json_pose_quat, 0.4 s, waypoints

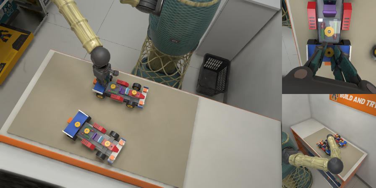R 560 -325 111, 1 0 -100, 96 -30 1, 22. Base. Camera 1020 -96 1083, -42 -1 -91, -26 96 11
{"arm": {"position": [0.560, -0.325, 0.111], "rotation": [0.003, 0.805, 0.594, 0.005], "gripper": 0.022}, "base": [0.000, 0.000, 0.000]}

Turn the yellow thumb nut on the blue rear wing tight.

{"arm": {"position": [0.560, -0.324, 0.111], "rotation": [0.004, 0.805, 0.593, 0.008], "gripper": 0.034}, "base": [0.000, 0.000, -0.001]}
